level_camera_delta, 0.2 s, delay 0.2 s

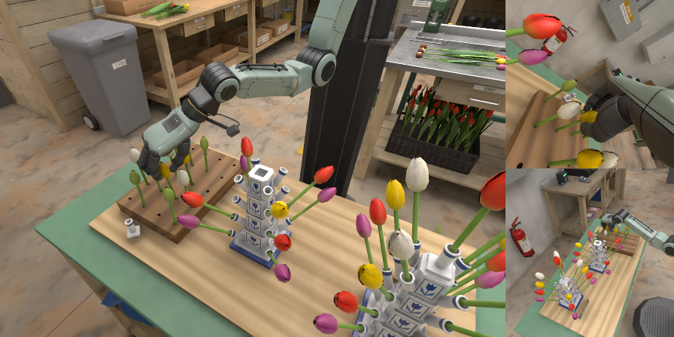R -232 461 533, -31 94 14, -76 -16 -63, 23, tips 20 36 148, 30 78 150, 8 79 149, -14 50 71. Camera 1431, -1 66 76, 100 2 0

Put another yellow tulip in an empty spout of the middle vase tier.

R498474500500500500496t500503499i500500500m500498499r500500500
